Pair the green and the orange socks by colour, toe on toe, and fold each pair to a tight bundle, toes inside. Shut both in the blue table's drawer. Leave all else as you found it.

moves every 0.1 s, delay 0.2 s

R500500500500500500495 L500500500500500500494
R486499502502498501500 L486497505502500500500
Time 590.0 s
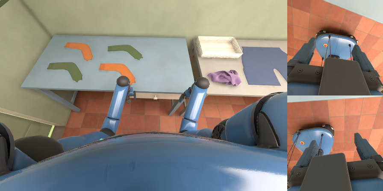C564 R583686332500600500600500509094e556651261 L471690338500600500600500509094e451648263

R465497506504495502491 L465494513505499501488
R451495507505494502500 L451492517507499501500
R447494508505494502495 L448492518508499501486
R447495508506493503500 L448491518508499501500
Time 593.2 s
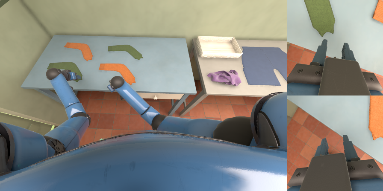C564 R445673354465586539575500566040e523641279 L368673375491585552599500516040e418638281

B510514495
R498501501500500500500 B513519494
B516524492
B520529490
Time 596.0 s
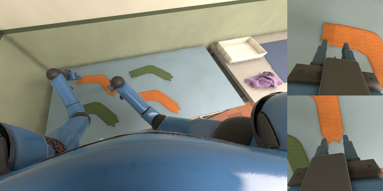C564 R445673354465585539575500566040e524641278 L368673375492585552599500516040e420638280

hold
hold
hold
hold
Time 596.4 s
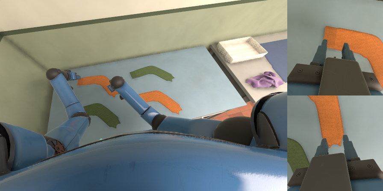C564 R445673354465585539575500566040e523641279 L368673375491585552599500516040e418638281

hold
R489517507 L494517510
R480533513 L489532519
R478539515 L488538523
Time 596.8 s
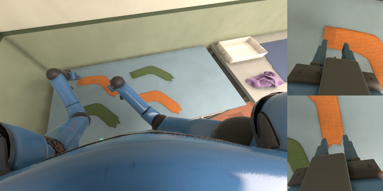C564 R443675355465585539575500566040e522641280 L367676377491585552599500516040e418637282

R479537515 L489538522
R485532511 L492532515
R492524505 L496523509
R497512501 L499511504
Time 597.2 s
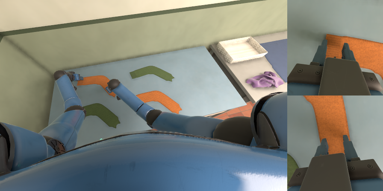C564 R434693361465585539575500566040e515635285 L362692386491585552599500516040e413630290

R501509499 L502510499
hold
hold
R500506501499500499490 L503507500498500499490
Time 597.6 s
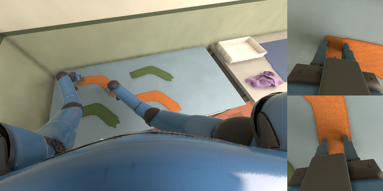C564 R432693362464585540575500566040e513635287 L361692388491584553599501517040e411628293

R500503501499500499490 L505504500499500499490
R500502502499500499490 L505503501499501499490
R499502502 L505503501499500499490
R499502501499500500490 L506503501499500500490
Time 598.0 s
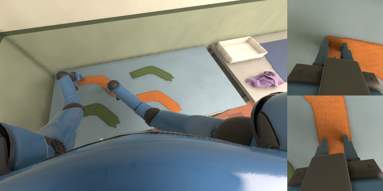C564 R433692362465585539575500566031e513634287 L363692387491585552599500516030e412629291

R500502501499500500490 L506503501500500500490
R500502501500500500490 L506503500500500499490
R500502501500500500490 L505503500499500499490
R500502501500500499491 L504503500499500500490
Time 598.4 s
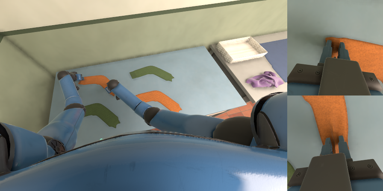C564 R432692362465585539575500567018e513634287 L365692387491585552599500517020e413630291

R500502501500500499495 L502503500500500500490
L501503500500500499492
L500503500499501499495
L500503500499501500495
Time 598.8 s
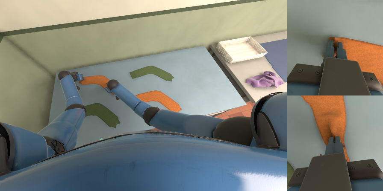C564 R432693362465585539575500567004e512634287 L365692387491585552599500516010e414630291

L501503500500500500495
hold
hold
hold
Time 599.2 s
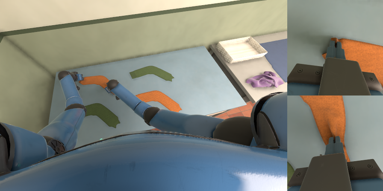C564 R432693362465585539575500567004e513634287 L366692387491585552599501516004e414630291

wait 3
R501482500 L500483500
R501461500 L500462500
R500451501 L500451500
R501450500 L501450499
R501450500 L501450500
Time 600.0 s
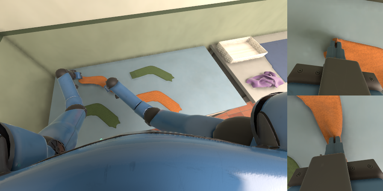C564 R433682362465585539575500567004e513634286 L366682387491585552599500516004e415631289

R500455500 L500454500
R500473501 L500472501
hold
R500500500 L500500500
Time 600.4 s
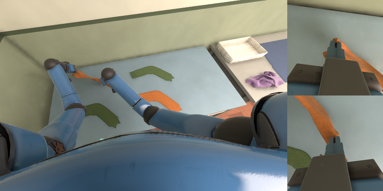C564 R433661362465585539575500567004e511632289 L366661387491585552599500516004e414630291

hold
hold
hold
hold
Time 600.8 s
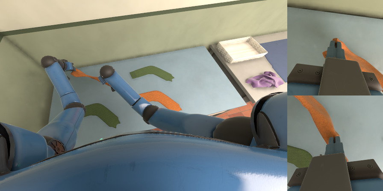C564 R433661362465585539575500567004e511632288 L366661387491585552599500516004e414629291

hold
hold
R500499500
B500496500
B499487500
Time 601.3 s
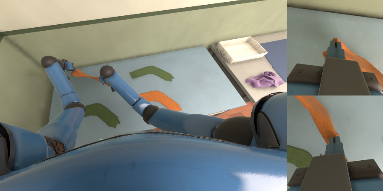C564 R433661362465585539575500567004e511632288 L366661387491585552599500516004e414629291

B498475500
B497464501
B497454501
B496446501
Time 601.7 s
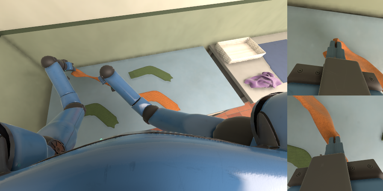C564 R434661362466586539575499567004e513632289 L367662387492585552599500516004e415629291

B496441501
B495439501
B495438501
B496440501
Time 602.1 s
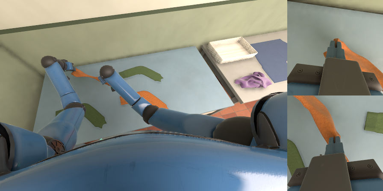C564 R433661362465585539575500567004e511632289 L366661387491585552599500516004e413629291

B496444501
B496450501
B497459500
B498469500
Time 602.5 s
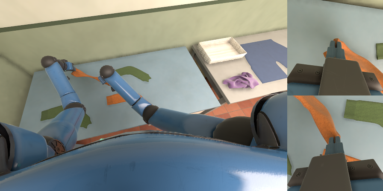C564 R432661362465585539575500567004e513632288 L366661387491585552599500516004e415629291

B499480501
B499491501
hold
hold
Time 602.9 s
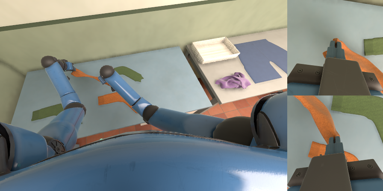C564 R432661362465585539575500567004e510632289 L365661387491585552599501516004e412629291

hold
hold
hold
hold
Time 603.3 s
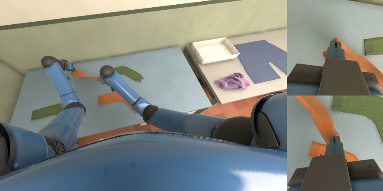C564 R433661362466585539575500567004e512632289 L366661387491585552599500516004e414629291

hold
hold
R520504493500499500500 L520504490500499500500
R542508486500498500500 L541508480500498500500
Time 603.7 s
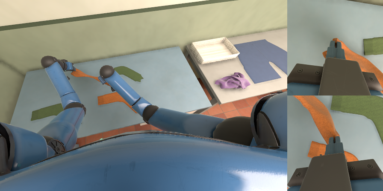C564 R433661362465585539575500567004e511632289 L366661387491585552599500516004e413629291

R551509482500497500500 L550508477500498500500
R551508483500497500500 L550507477500498500500
R549509483500497500500 L548509477500498500500
R548510483 L546511477500498500500
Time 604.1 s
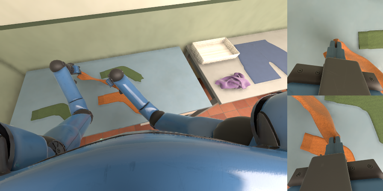C564 R452665356464585538572500569004e525642280 L385665378490585552598500519004e425640280

R548510484500498499500 L546511477500498500500
R549510484500497500500 L547510477500498500500
R550510483500497500500 L547510477500498500500
R547511481500498500500 L545510476500498499500
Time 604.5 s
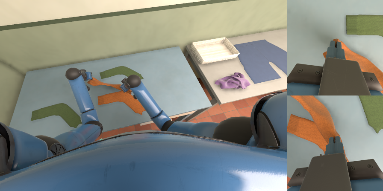C564 R471668349463585537570500572004e541649268 L403669369488585551598501522004e438647266

R537515476500498499500 L536515472
R524519472500498499500 L524520469500499500500
R509523469 L509524467
R498525468 L497525468
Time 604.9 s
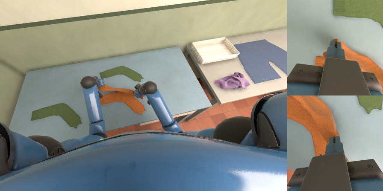C564 R489674340461585535567500574004e552651253 L420675357487585551597500524004e443651251

R493524472 L493524472
R494522477 L494522477
R496521481 L495521481
R496520483500500500509 L495520483500500500509
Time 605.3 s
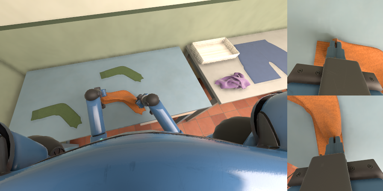C564 R488686326462585535567499574004e560650244 L420687343487585551597500525004e447651237

R498513489 L495513489
R500506495499500500523 L495506495500500500523
R501502499 L495504498
R501501500500500500531 L494503499499500500524
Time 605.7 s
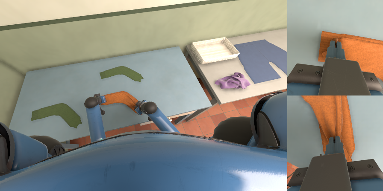C564 R487692321462585536567499574004e563650241 L418692339487585552597500525010e449650232

R501501500 L494503499
L495503499
hold
R500501500
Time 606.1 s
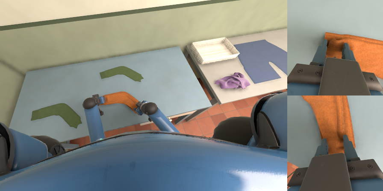C564 R488692321462585535567499574040e563650241 L416692338487585552597500525040e449650233

hold
hold
R502479501 L502480499
R505460505 L507460497499501500504
R514460516 L520463494499507501500
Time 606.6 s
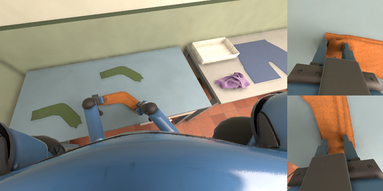C564 R489686321462585535567499574040e563650240 L416686337487585551597500525041e449650232

R524471526 L534477490498513502508
R531482532 L544489488498517502500
R534490535 L549496487499518502504
R535493536500500500500 L551499485498519501500
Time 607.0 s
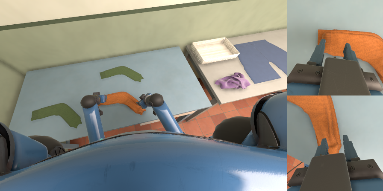C564 R500675333461585535567500574040e558651244 L432677333495586551600503505053e449650229

R535493537 L551499485498519501505
R535494537 L551499485499519502500
R535494536 L552499484498519502504
R535494536 L552498484498519501500
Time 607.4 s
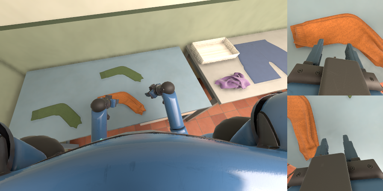C564 R513673347461585535567500575040e553651254 L451677327505587549598506480057e445648221

R535493536 L551499484498519501504
R534493536 L551499484498519501500
R532494534 L552499484498519501505
R520496520 L551499484498519501500
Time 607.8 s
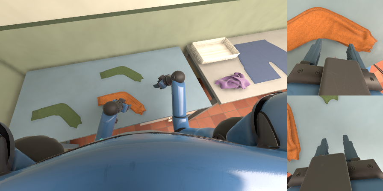C564 R529670363461585535567500575040e553650268 L473677320515588544588508453065e438648222

R507498506 L547499485498518501500
L530499489499511500500
L511499496500504500500
hold
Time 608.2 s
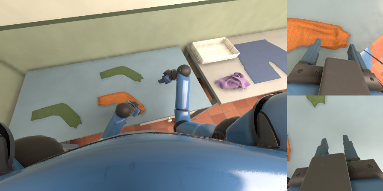C564 R534669368461585535567500574040e554648273 L492676313523590538575508434070e436649228

hold
L500500500
hold
L504510504
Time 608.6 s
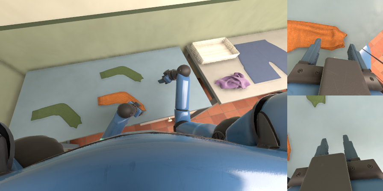C564 R534669368461585535567500574040e554648273 L492676314523590538574508434070e437649228

L510529513
L512538516
L509534512
L504522507500500500486
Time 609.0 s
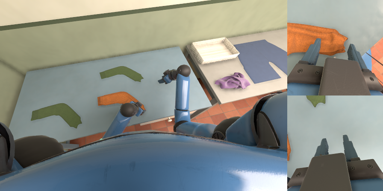C564 R534669368461585535567500574040e554648273 L496689319523590537574508434070e438650231

L499510503501500501500
L497502502502500501490
L495502503502500502490
L494502505502500504490
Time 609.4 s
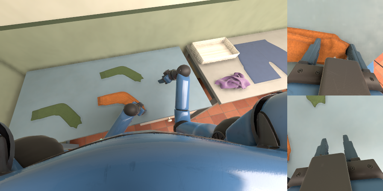C564 R534669368461585535567500574040e554648274 L496692320523589539574509434069e438650232

L494502505503500505490
L495502505506500506490
L494503505508500509490
L493504506507500509500
